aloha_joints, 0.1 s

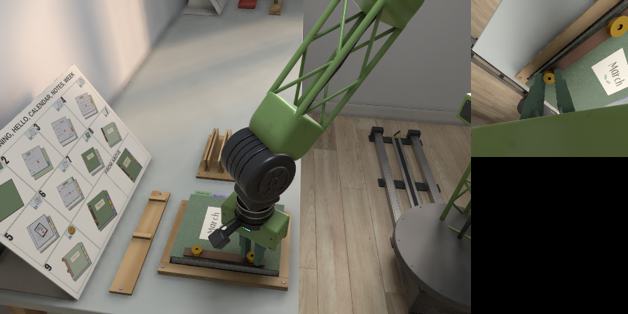R joints -10 51 89 0 40 153, 943 155 43, 0 0 -100, 60 -80 0, 19. Torso joints 634. Base. Camera 1116 551 659, -25 -72 -64, -95 32 1
[-0.174, 0.896, 1.554, -0.002, 0.692, 2.671, 0.18, 0.634, 0.000, 0.000, 0.000]

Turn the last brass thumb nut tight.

[-0.174, 0.896, 1.554, -0.002, 0.692, 2.941, 0.28, 0.634, 0.000, 0.000, 0.000]
